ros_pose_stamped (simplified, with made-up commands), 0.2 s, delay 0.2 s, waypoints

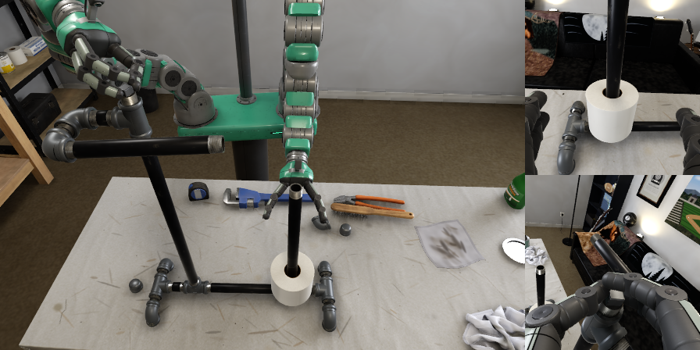R 779 -156 669, 72 60 -35, 69 -61 39, 0, tips 0 -11 144, 12 -2 140, -12 14 147. L 695 125 223, 92 -13 -38, -14 -99 0, 126, tips 0 75 146, 12 -74 147, -12 -74 147. Camera 1261 41 925, -72 1 -70, 4 100 -4
right_pose: {position: {x: 0.7789, y: -0.1564, z: 0.6694}, orientation: {x: -0.697, y: -0.435, z: -0.565, w: 0.076}}
right_gripper: {position: 0.0002}
right_thumb: {thumb_x: 0.0000, thumb_y: -0.0109, thumb_z: 0.1438}
right_index: {index_x: 0.0115, index_y: -0.0016, index_z: 0.1397}
right_middle: {middle_x: -0.0115, middle_y: 0.0145, middle_z: 0.1465}
left_pose: {position: {x: 0.6954, y: 0.1255, z: 0.2229}, orientation: {x: 0.828, y: -0.059, z: 0.557, w: 0.039}}
left_gripper: {position: 0.1261}
left_thumb: {thumb_x: 0.0000, thumb_y: 0.0750, thumb_z: 0.1456}
left_index: {index_x: 0.0115, index_y: -0.0741, index_z: 0.1468}
left_middle: {middle_x: -0.0115, middle_y: -0.0739, middle_z: 0.1467}

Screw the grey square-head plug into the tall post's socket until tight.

right_pose: {position: {x: 0.7792, y: -0.1564, z: 0.6705}, orientation: {x: -0.766, y: -0.295, z: -0.570, w: -0.033}}
right_gripper: {position: 0.0000}
right_thumb: {thumb_x: 0.0000, thumb_y: 0.0053, thumb_z: 0.1368}
right_index: {index_x: 0.0115, index_y: 0.0003, index_z: 0.1408}
right_middle: {middle_x: -0.0115, middle_y: -0.0055, middle_z: 0.1386}
left_pose: {position: {x: 0.6962, y: 0.1256, z: 0.2224}, orientation: {x: 0.828, y: -0.059, z: 0.557, w: 0.039}}
left_thumb: {thumb_x: 0.0000, thumb_y: 0.0749, thumb_z: 0.1457}
left_index: {index_x: 0.0115, index_y: -0.0735, index_z: 0.1468}
left_middle: {middle_x: -0.0115, middle_y: -0.0735, middle_z: 0.1468}
